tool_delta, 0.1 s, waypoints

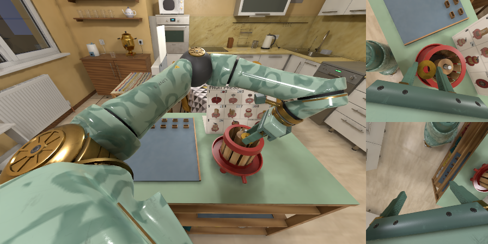R 413 185 -91, 0 100 0, -65 0 76, 110. L 235 320 302, -34 91 25, 60 0 80, 45. Base. Head 50 40. Camera 563, 0 64 77, 100 0 0

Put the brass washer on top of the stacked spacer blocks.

R500501499500500500500 L493503495499500502490 B500500500
